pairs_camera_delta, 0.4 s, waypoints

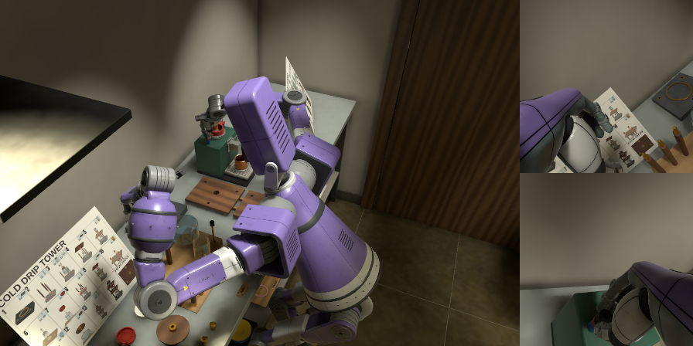R -217 -159 1918, -1 77 63, -41 -58 70, 12, tips 15 34 123, 24 62 125, 5 61 125, -10 40 59. L -334 124 1308, -1 77 64, 85 34 -40, 43, tips 15 -18 124, 24 -75 126, 6 -76 125, -10 -40 66. Base. Camera 1313, 1 -77 -64

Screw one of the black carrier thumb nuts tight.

R: position x=+0 y=-1 z=+2 rotation rx=-0.2 ry=+22.3 rz=+18.5 grip=-12 thumb thumb_x=+0 thumb_y=+0 thumb_z=+0 index index_x=+0 index_y=+0 index_z=+0 middle middle_x=+0 middle_y=+1 middle_z=+0 ring ring_x=+0 ring_y=+0 ring_z=+0 | L: position x=+0 y=+0 z=+0 grip=-1 thumb thumb_x=+0 thumb_y=-1 thumb_z=+0 index index_x=+0 index_y=+1 index_z=+0 ring ring_x=+0 ring_y=+0 ring_z=+0 | base forward=+0 left=+0 turn_left=+0.0
